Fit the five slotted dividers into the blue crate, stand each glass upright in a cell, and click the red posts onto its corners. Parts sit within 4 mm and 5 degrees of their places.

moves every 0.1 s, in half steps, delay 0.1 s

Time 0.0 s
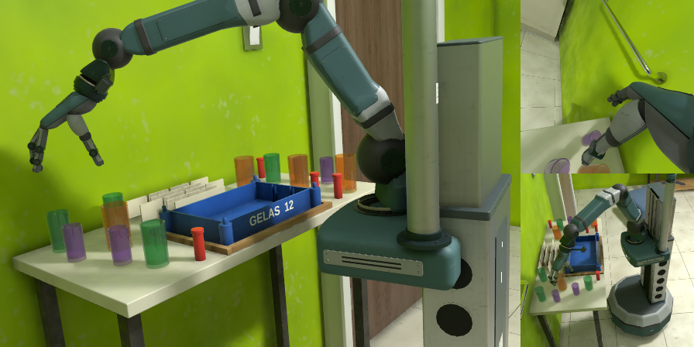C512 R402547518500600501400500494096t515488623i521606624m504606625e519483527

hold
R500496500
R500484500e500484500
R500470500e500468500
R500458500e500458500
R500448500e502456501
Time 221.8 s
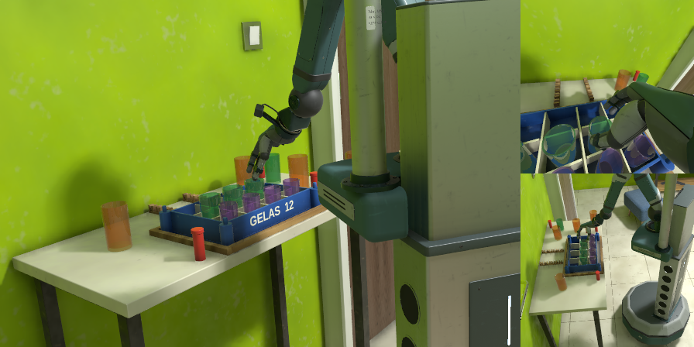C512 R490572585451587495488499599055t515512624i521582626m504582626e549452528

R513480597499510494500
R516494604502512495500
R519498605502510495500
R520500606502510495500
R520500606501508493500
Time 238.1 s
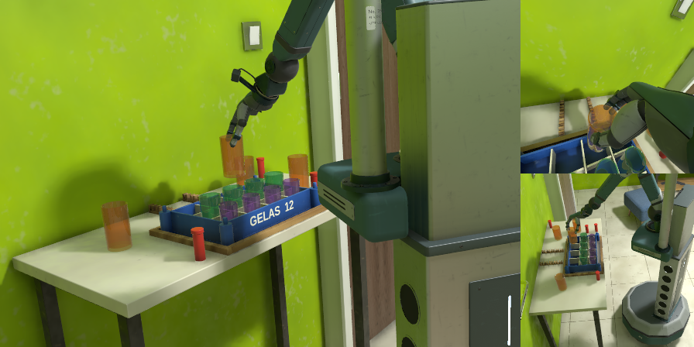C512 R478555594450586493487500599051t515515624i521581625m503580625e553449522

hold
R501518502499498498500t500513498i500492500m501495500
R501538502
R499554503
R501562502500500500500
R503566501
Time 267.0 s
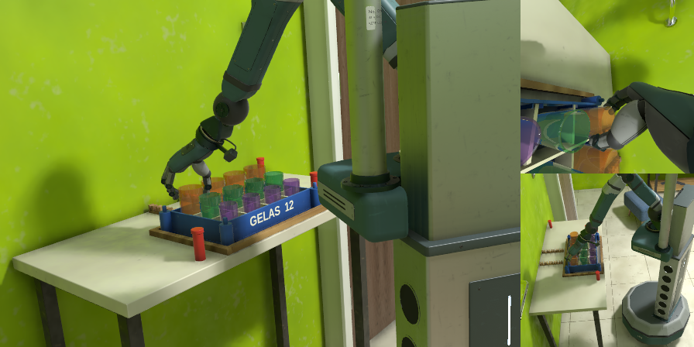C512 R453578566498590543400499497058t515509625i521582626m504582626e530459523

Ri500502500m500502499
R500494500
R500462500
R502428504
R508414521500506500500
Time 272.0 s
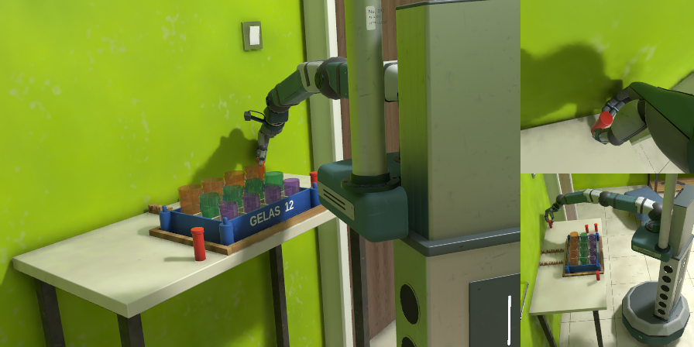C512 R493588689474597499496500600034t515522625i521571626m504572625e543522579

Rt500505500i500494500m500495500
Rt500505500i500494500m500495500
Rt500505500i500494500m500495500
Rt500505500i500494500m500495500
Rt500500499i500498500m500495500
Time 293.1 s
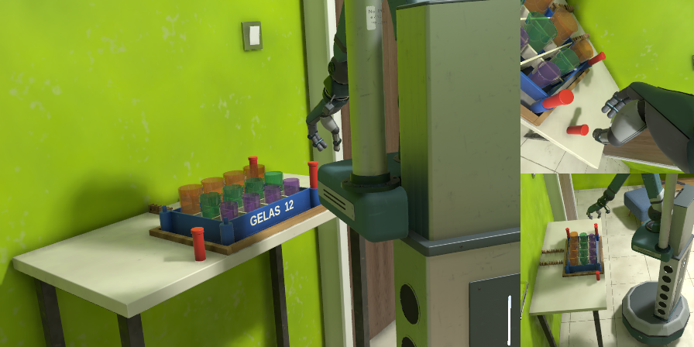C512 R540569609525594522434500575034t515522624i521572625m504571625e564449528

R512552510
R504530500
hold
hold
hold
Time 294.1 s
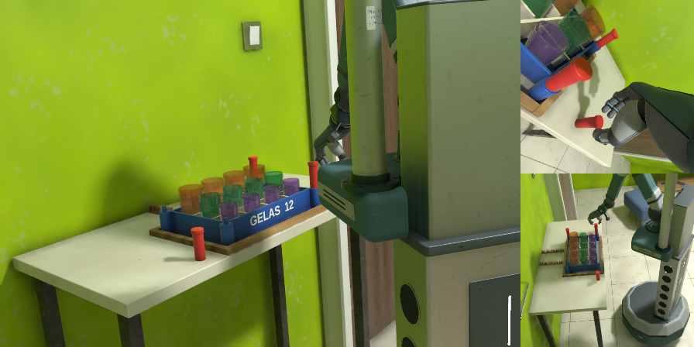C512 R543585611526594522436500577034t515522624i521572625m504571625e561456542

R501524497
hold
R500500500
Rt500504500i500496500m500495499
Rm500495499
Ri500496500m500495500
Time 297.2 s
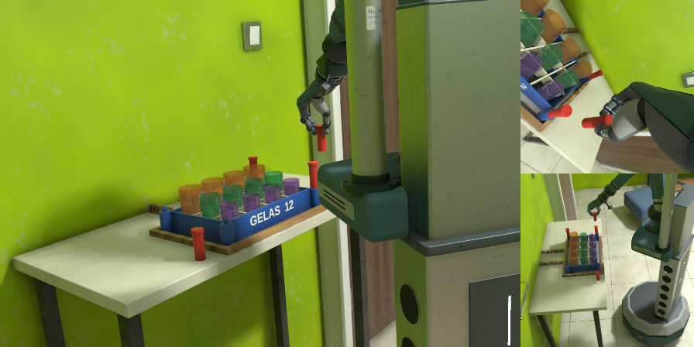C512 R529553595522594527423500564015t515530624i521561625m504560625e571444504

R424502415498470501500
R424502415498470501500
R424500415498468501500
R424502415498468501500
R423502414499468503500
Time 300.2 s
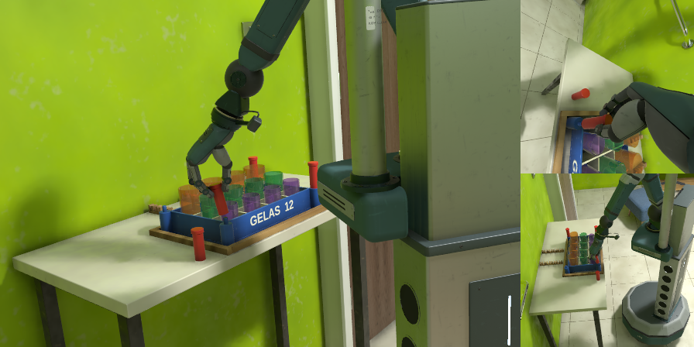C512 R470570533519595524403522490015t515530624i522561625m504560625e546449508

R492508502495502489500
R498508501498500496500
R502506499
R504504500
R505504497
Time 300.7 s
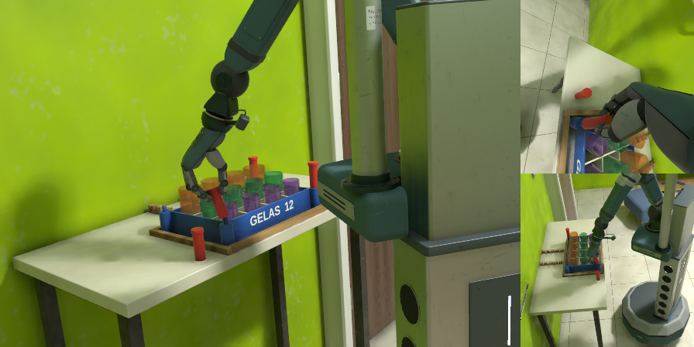C512 R470572533524595522404527491015t515530624i522561625m504560625e543450509

R504502498
R504502498
R506504499501500502500
R510504497505500513500
R517502494509500527500
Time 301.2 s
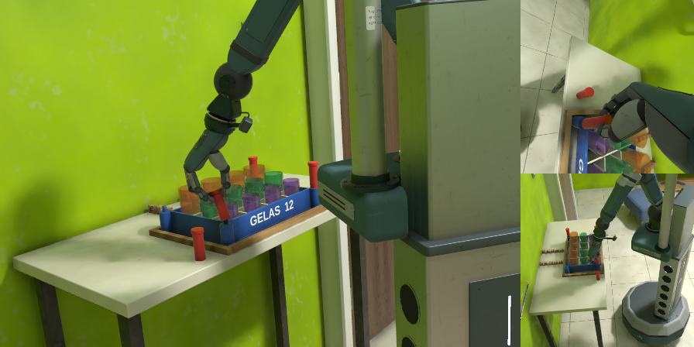C512 R471573532520595523403523491015t515530624i522561625m504560625e544449509

R521502494511500535500
R520504495513500534500
R512508496507498523500
R507508496505500513500
R504506498
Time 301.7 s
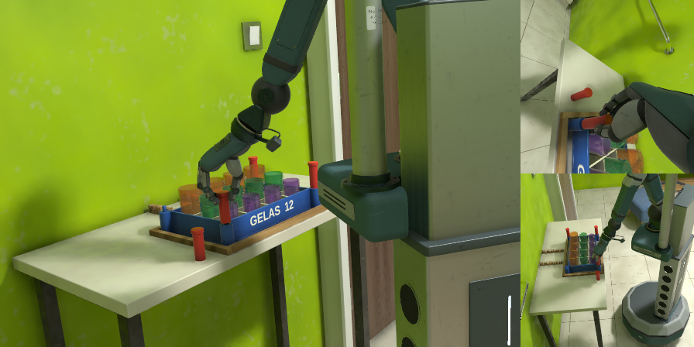C512 R474574531497595531400499492015t515530624i522561625m504560625e548448508

hold
hold
hold
R500506500t502521493i499487495m501492496
R500512500t504537482i498476489m501486493
R500518500t508548470i498468482m501482490
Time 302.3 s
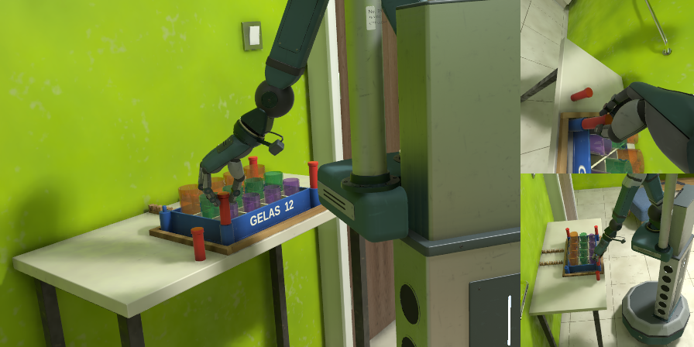C512 R474575531496595531400498492014t514531624i522560625m504560625e547448508

R502524499
R502528499t509547471i497467482m502482491
R501532502i498468482
R499532503
R501530502
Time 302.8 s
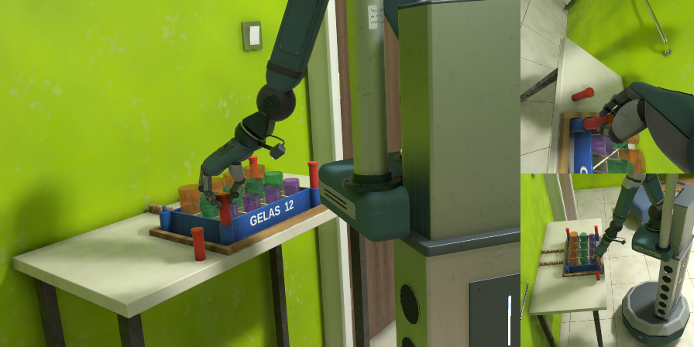C512 R474576531495595531400497492011t512533623i522558624m503560625e545449508

R501520502
R500510500
R500500500
R500494500
R500494500
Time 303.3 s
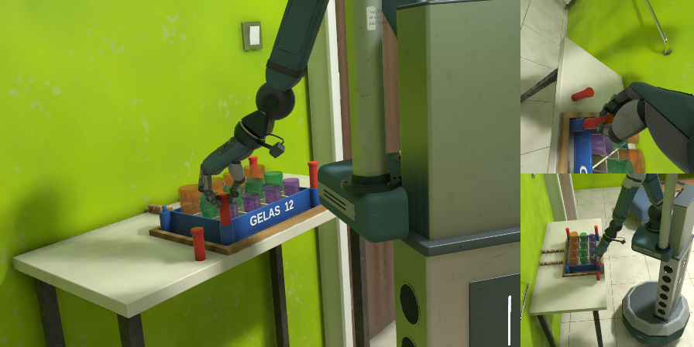C512 R474575531496595531400498492012t513533623i522558625m504561625e547448508

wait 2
R501498502t504527489i498483493m500490496
R501500502t500501500i500499500m500499500
Rt500498500i500502500m500502500
Rt500496500i500504500m501504500
Rt501491500i500510500m501510500
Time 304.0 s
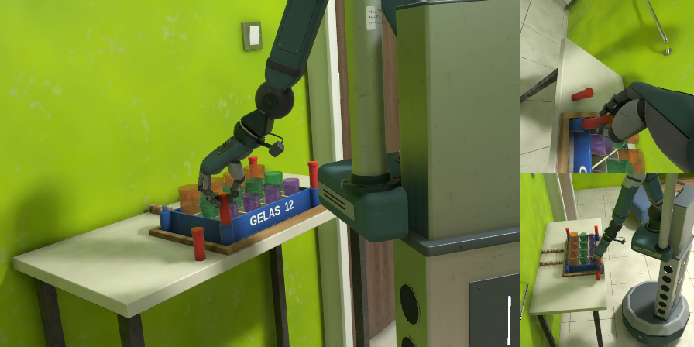C512 R474575531496595531400498492017t513530624i522561625m504562626e547448508

Rt502491500i499512500m500511499
Rt502494500i499508500m500506499
Rt501499501i499503500m500502500
Rm500499500
R500494500
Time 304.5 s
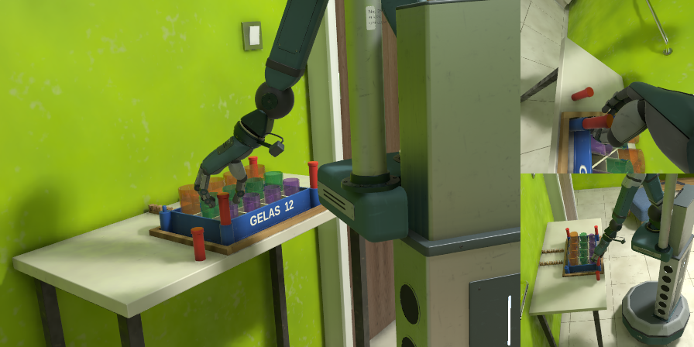C512 R474575531496595531400499492034t515522624i521571625m504572625e547448508

R499462498
R496430497
R489434492492508502500
R480460488483516502500
R471482483477522503500
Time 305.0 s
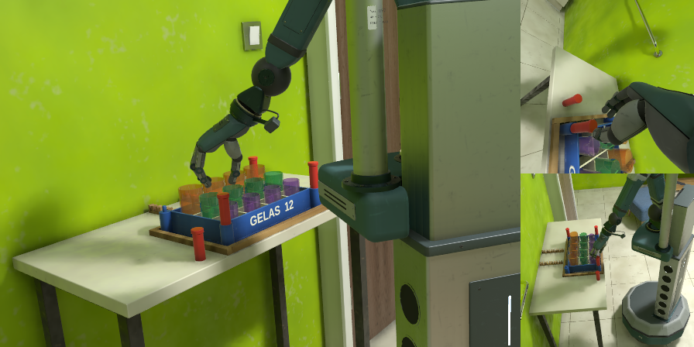C512 R472563529497597525400497498033t515523625i521571625m504571625e558445504

R470494480474524502500
R471498479474526502500
R471500479474526502500
R471502479475528504500
R475508481475526504500
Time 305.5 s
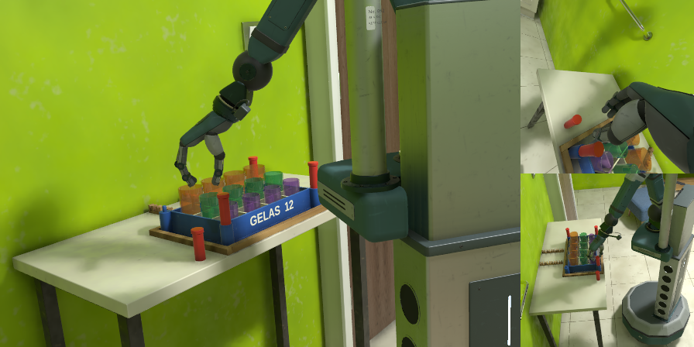C512 R464562523498600502403498522033t515523625i521571625m504571625e553446505

R478532484481520503500
R483558488487512502500
R489570492494506501500
R498564496
R502540499
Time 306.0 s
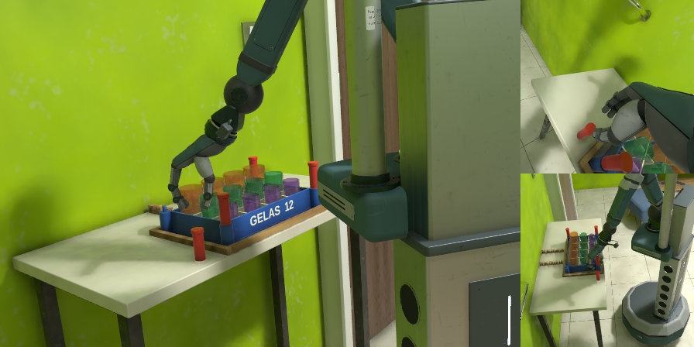C512 R460576520497600492406500533033t515523625i521571625m504571625e539451507

hold
hold
hold
hold
R502524499
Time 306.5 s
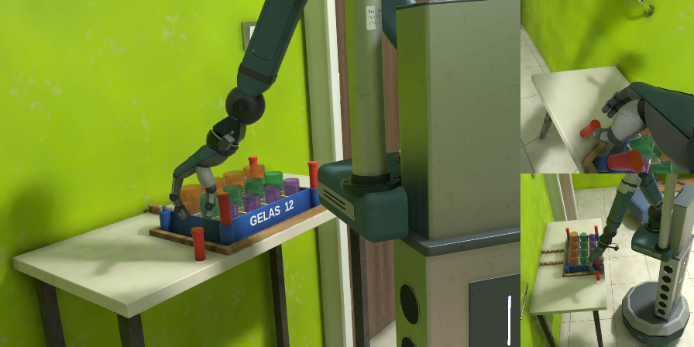C512 R461578520497600492406500533033t515523625i521571625m504571625e538452508

R501546497
R501552497
R500540500
R503522501
hold
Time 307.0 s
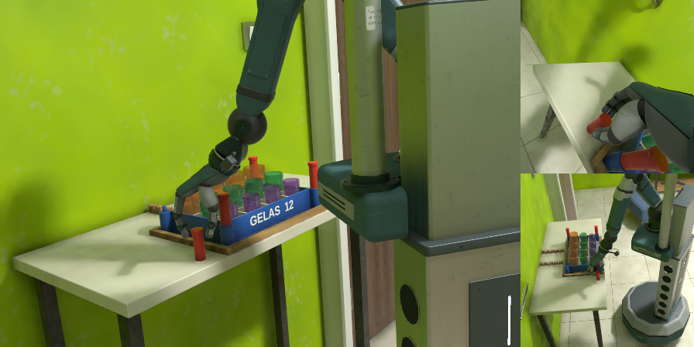C512 R461588520497600492406500533033t515523625i521571625m504571625e529457510

R500500500
Rt500506499i500496500m500496500
R500500500
Rt500506500i500496500m500496500
Ri500496500m500496500
Rt500503500i500496500m500496500
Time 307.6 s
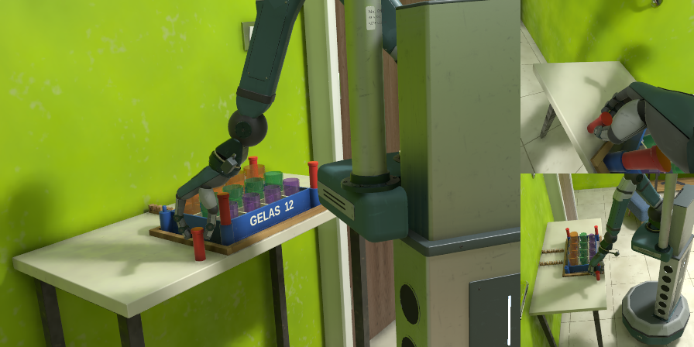C512 R461588520497600492406500533023t515528624i521567625m504567625e529457510

Rt500504500i500496500m500496500
Rt500504500i500496500m500496500
Rt500499500i501500500m500496500
Ri500501500m500496500
Rt500504499i500498500m500501500
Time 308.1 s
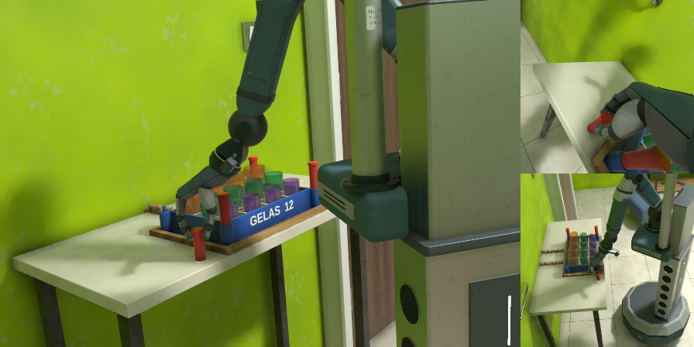C512 R461588520497600492406500533018t515530625i521564625m504562625e529457510

Rt501510498i500495499m500500499
Rt500509498i500496499m500501499
Rt500505499
Rt500505499i499496499m500498500
Ri499495499
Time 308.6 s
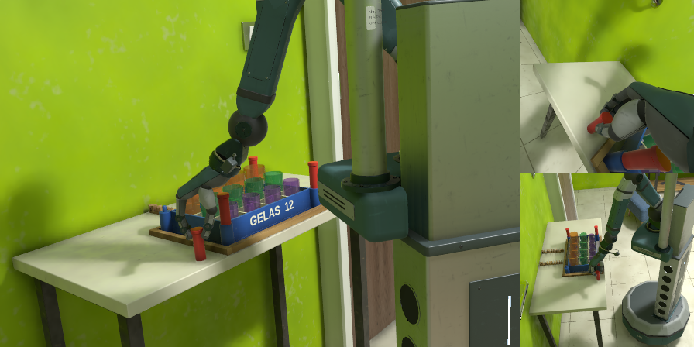C512 R461588520497600492406500533016t515532624i521564625m504563625e529457510

Rt501506499
Rm500498499
R500494500t501507498
R500468500
R499436503
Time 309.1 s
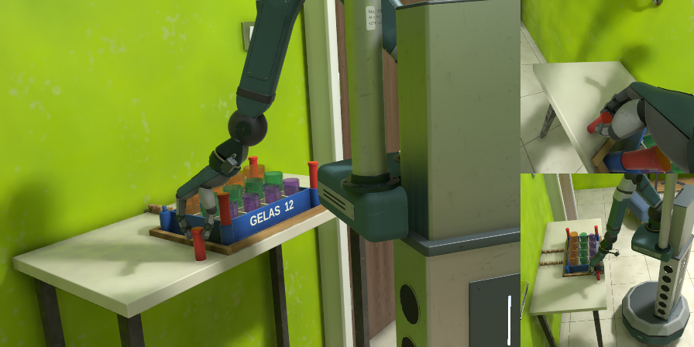C512 R461587520497600492406500533016t515532624i521564626m504562625e531455509

R494416514500502500500i500495498
R486414530500506500500i500494498
R474432551499510498500
R464452570499512498500m500498499
R456474582500514500500t500507498
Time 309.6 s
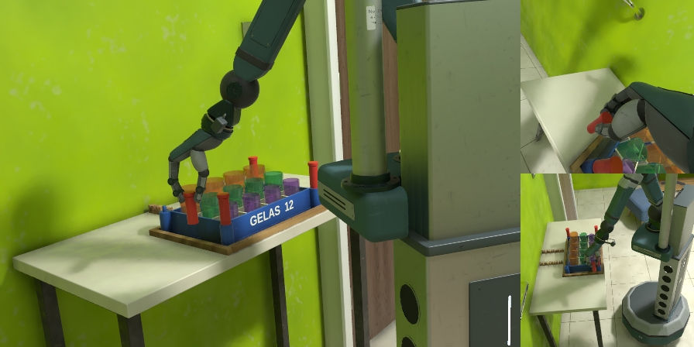C512 R457567528497600492408500538016t515532624i521563625m504562625e543450509

R457490589500516500500
R457498591500514500500t501508497
R457500591501514502500i500494498m500497499
R457500591501514502500
R459500588501512502500t501508498
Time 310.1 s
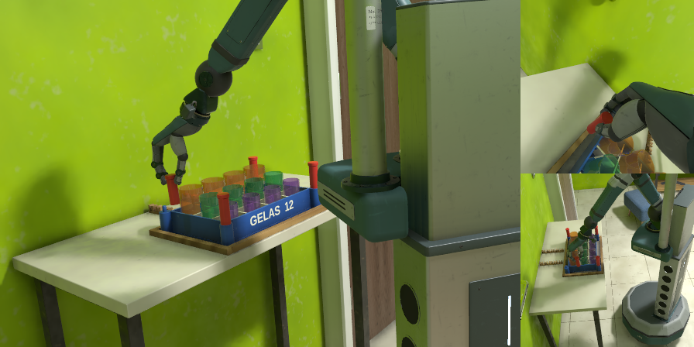C512 R444565550496600492414501550015t515532624i521563625m504562625e533456518

R466500575501508502500
R475502557501506502500
R487510531500504500500
R497516513
R501512502
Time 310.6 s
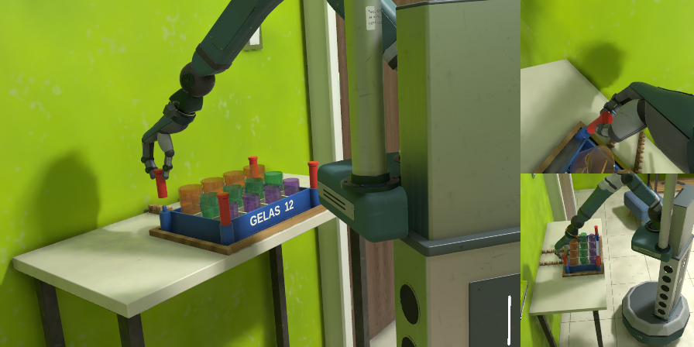C512 R437567565496600492417501556015t515532624i521563625m504562625e527461524

hold
hold
hold
hold
R493502504495498491500
R486506507493498481500
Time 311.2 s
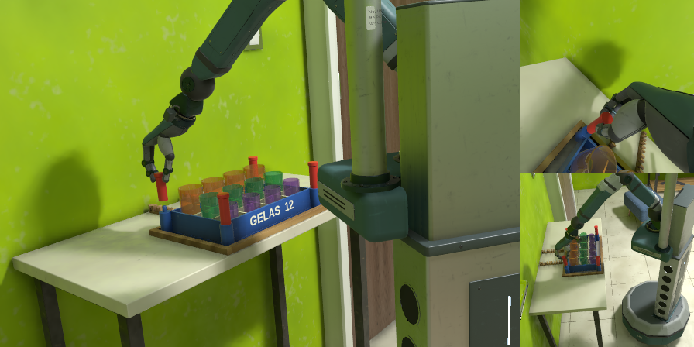C512 R437568565496600492417501556015t515532624i521563625m504562625e526462524

R480510510489498474500
R480510510488496472500
R482508509491496478500
R488506506492498484500
R493506504495500491500
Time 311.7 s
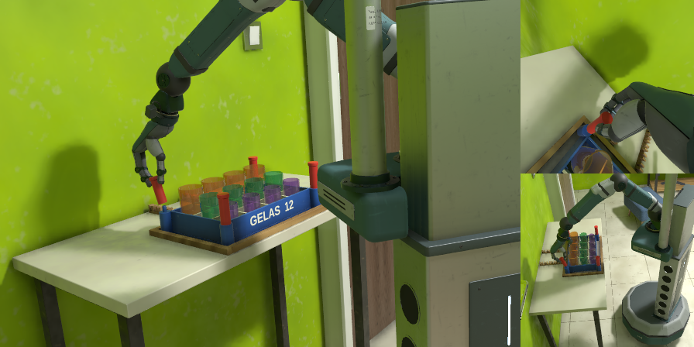C512 R433570567517597484418523553015t515532624i521563625m504562625e519469528

R498508501
R503506501
R504504500
R504502498
R505502497
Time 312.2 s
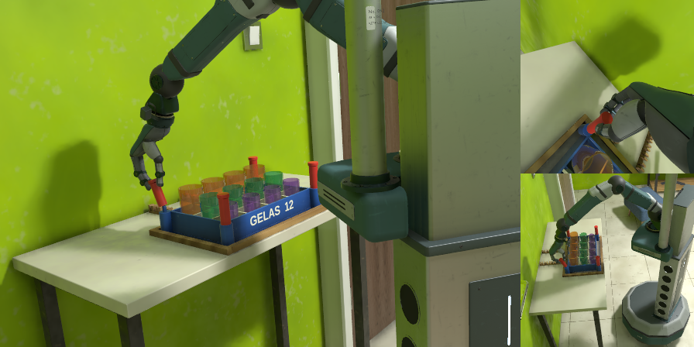C512 R433572567520596482419527552015t515532624i521563625m504562625e517472529

R505502497
R505504497501500502500
R509502495506500512500
R514502493513500525500
R520502490516502532500
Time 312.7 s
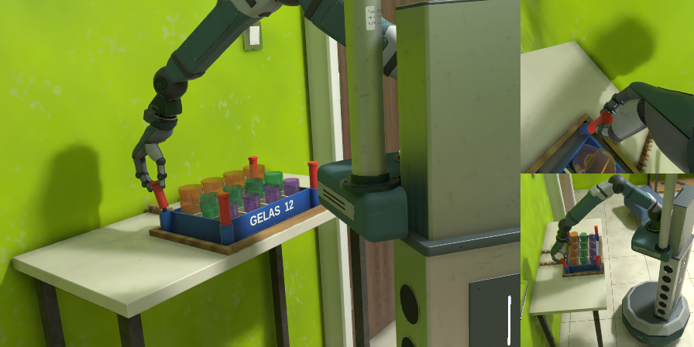C512 R434573566514598485417520553015t515532624i521563625m504562625e520468527

R520504490516502532500
R512506494511502521500
R507508496505500511500
R504506500503500505500
hold
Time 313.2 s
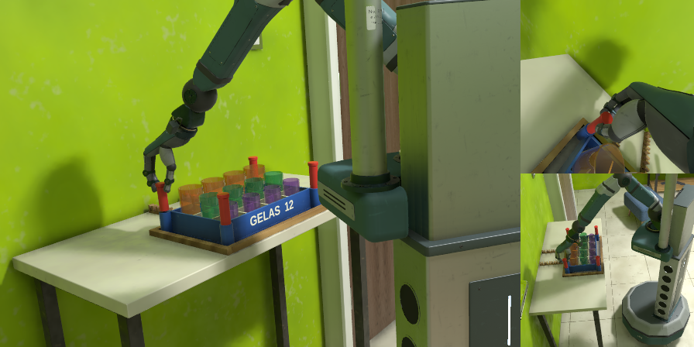C512 R437574565494600495416498554015t515532624i521563625m504562625e525463525

R500500500
hold
hold
hold
R500506500t502521493i499486495m501493497
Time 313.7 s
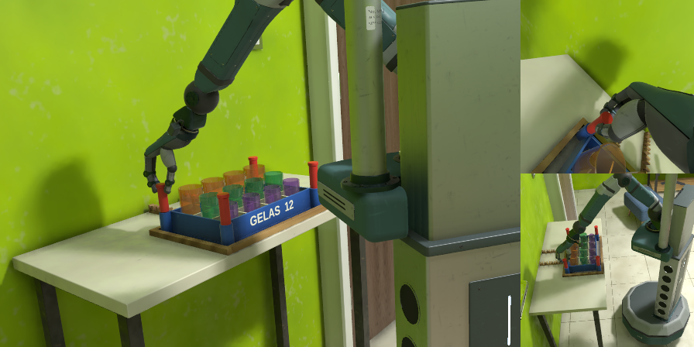C512 R437574565493600495416497555015t515532624i521563625m504562625e524464525

R500510500t505537482i498475489m501487494
R500518500t507548470i498467482m501483491
R500526500
R500530500t508545472i492474485m501481490
R500534500t510544472m502481492
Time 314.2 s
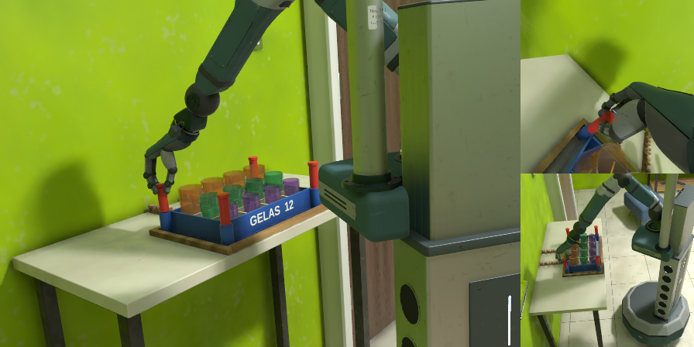C512 R437575565492600496416496555008t511537622i524558624m501564625e524464526

Ri496472485
hold
R503524501
R502512499
R502504499
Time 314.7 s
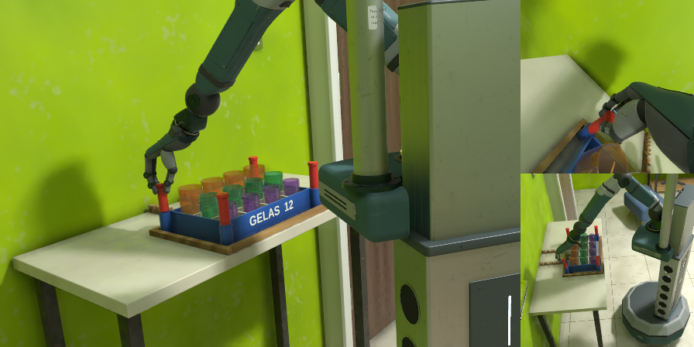C512 R437575565492600496416496555008t510538622i523559624m501564625e524464526

R502496499
R502496499
hold
Rt513538477i497475487m503480490
Rt512532483i497480490m503482492
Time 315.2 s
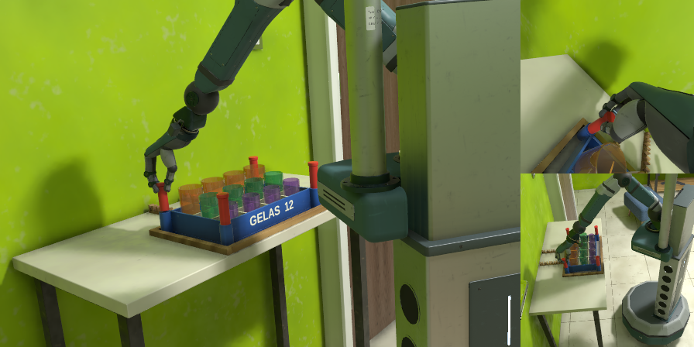C512 R437574565493600495416497555008t508538621i523558624m501566626e524464525

Rt512531485i497481492m503483493
R500496500t512529487i497483493m504485494
R500484500t510522491i497488495m503487495
R500472500t510516495i499491497m503490496
R501470502496502497500t510512496i499494497m502491496
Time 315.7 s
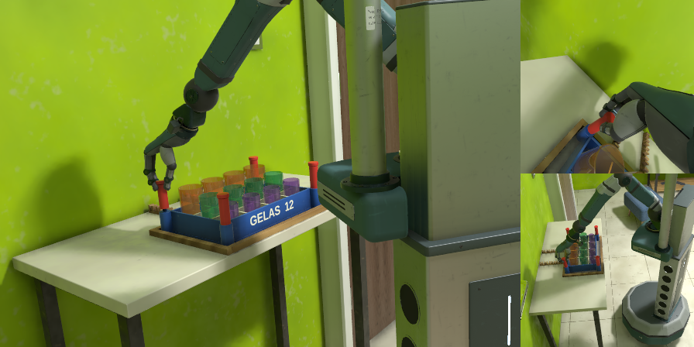C512 R437571565493600495416497555010t509537623i522559625m502566626e526462524

R500474500496504496500t509510497i498495498m502492497
R500486500t507508498i498496499m502493498
Rt503507498i498496499m501495498
R500500500500500500500t501506499i499496499m501496499
R500500500t500506498
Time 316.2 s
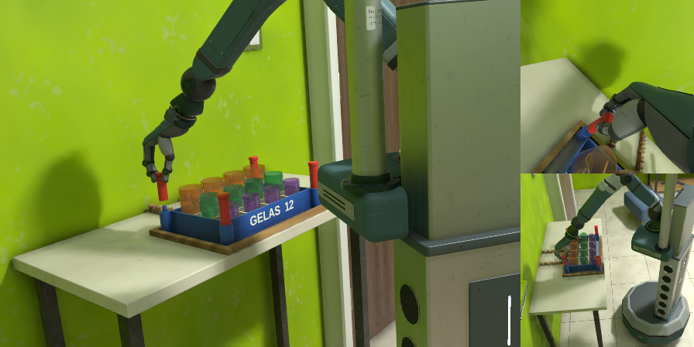C512 R437568565495600493417500556013t515534624i522561625m503565626e527461524

Rt499506498i499497499m501497499
hold
Rt499506498
Ri500498499
R500500500499500498500t499505499
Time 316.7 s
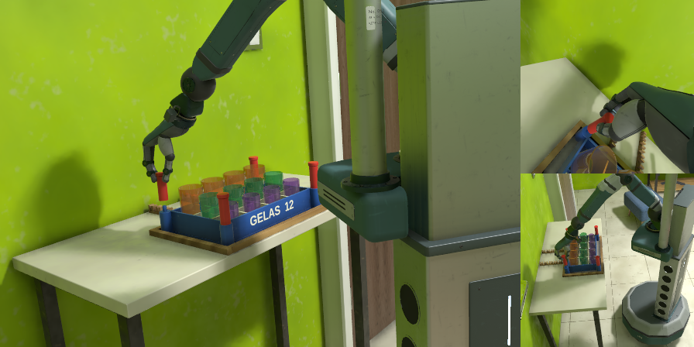C512 R437568565495600493417500556014t514534624i521561625m504565626e527461524

R493504504495500491500
R484508508490500480500
R479508511487498475500
R479508513486498473500
R485508510487498475500
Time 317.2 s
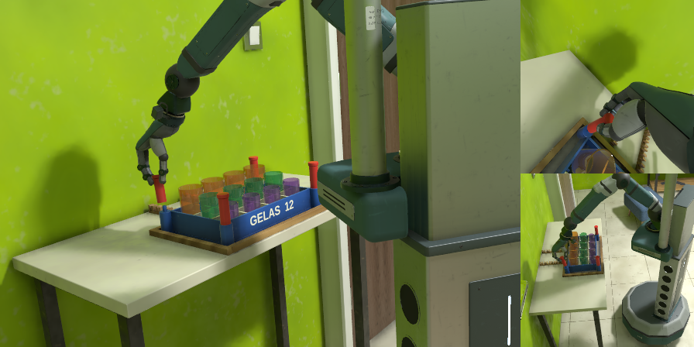C512 R434569567513598485418519554014t513534624i522561625m504565626e520468527

R488506508491498482500
R493506504495500491500
R498508501498500496500
R502506499
R504506498
